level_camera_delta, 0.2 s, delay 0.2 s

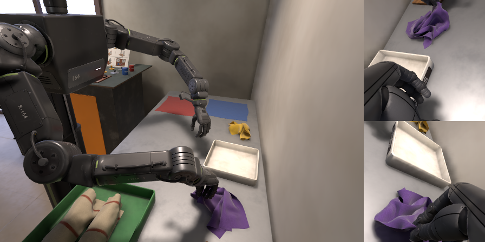R 76 502 458, 2 100 1, 76 -2 65, 0, tips 14 31 106, 18 42 106, 5 41 106, -11 39 102, -23 40 92. L 72 470 769, -25 96 7, -48 -19 85, 32, tips 13 -17 104, 18 -61 105, 3 -62 105, -10 -62 102, -23 -64 92. Base. Camera 1383, 1 48 88, 100 -3 0

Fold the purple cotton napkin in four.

R496493501500501500500t502533485i497484493m499490495r500500500l500501500 L500500500500500500501t500501500i500499500m500500500r500500500l499500500 B500500500
